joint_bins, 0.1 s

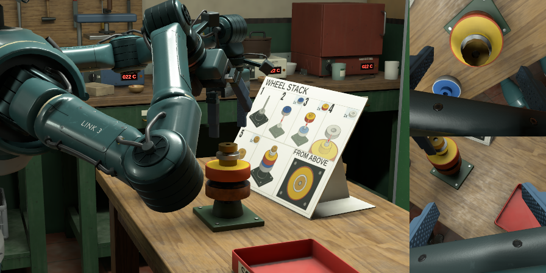R joints 56 67 -20 140 -93 88 24, 380 -210 304, 58 36 -73, 61 -78 10, 110. L joints 92 7 -76 72 -93 104 9, 503 -10 215, 1 1 -100, -83 -56 -1, 110. Torso joints 383. Base. Camera -119 -1277 513, 40 89 -22, 91 -41 0

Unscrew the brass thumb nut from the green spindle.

128 128 128 128 128 128 128 255 126 129 127 129 127 127 131 255 128 128 128 128
